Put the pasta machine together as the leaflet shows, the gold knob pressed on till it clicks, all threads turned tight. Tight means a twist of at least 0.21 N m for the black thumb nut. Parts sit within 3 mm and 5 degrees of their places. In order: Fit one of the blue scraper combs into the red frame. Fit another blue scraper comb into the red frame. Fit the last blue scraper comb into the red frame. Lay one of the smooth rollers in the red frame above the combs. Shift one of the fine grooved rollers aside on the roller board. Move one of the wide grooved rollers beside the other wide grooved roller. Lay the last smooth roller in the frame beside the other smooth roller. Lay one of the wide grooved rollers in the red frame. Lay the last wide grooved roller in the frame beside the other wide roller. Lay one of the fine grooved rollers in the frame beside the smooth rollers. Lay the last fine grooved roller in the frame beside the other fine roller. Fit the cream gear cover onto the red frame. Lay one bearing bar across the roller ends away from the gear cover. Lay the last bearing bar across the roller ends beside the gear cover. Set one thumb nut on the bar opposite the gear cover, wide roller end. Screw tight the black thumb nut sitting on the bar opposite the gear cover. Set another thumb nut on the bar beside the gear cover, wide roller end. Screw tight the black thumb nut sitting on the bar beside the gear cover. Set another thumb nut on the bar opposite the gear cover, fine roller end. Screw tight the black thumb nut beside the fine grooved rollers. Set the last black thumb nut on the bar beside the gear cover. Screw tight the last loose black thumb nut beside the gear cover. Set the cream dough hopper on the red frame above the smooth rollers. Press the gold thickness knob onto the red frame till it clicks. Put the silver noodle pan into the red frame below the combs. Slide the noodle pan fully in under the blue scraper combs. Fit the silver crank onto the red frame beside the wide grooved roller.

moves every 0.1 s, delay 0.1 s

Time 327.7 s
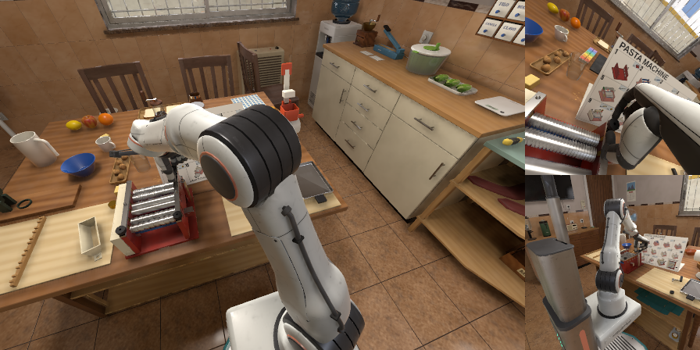C546 R420648398500600499486500599017t524540655i525593656m509563592r486560581l469559574e499542301 E482546

R494497499m500499509r500498508l500499505
R487497497m500500506r500499506
R488497491m500501504r499501505l501500502
R497498486r499500503l501500502
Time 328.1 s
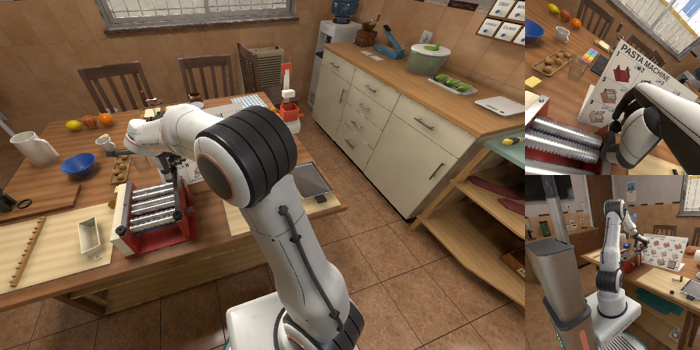C546 R416648397500600499486501599016t524540655i525593656m509562604r486557590l469557580e497543301 E482546

R517498492i499500500r500500503l500500502
R534499502l500500502
R530501515r500500501
R510500522i500494498
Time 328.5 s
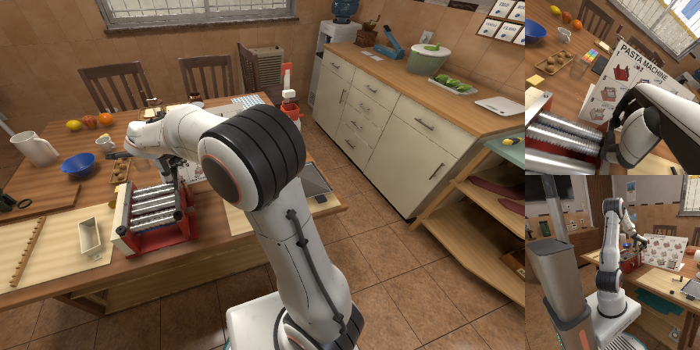C546 R424648398500600500486500599017t524540655i524594657m509562605r486557594l469557583e502541300 E482546

R482499516i500499500l501499501
R467499501
R475498485l501499501
R493498476t505507498
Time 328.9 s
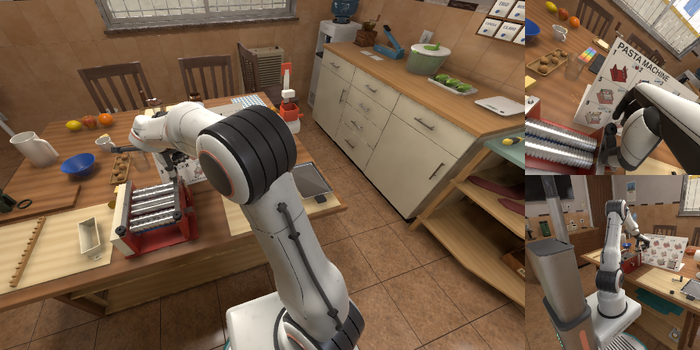C546 R415648400500600499486501599021t522536656i524594657m509562605r486557594l470556584e496544303 E482546

R520499483
R536498498t501500500
R530501515t499499501
R508500522i500494498
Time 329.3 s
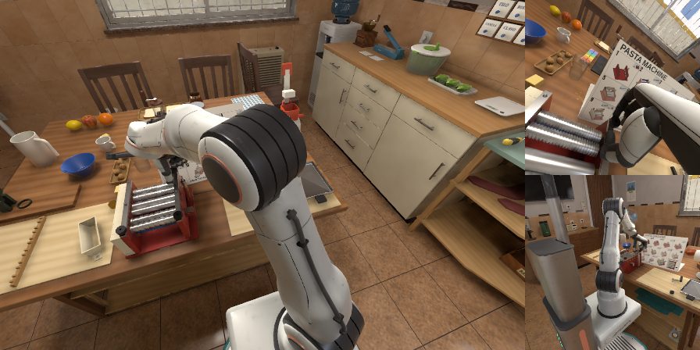C546 R424648396500600500486500599017t525540654i524596657m509562605r486557594l470556584e502541300 E482546

R482499516i500498499
R467499500i500499500
R474498484t503503499
R494499476t505507498i500501500
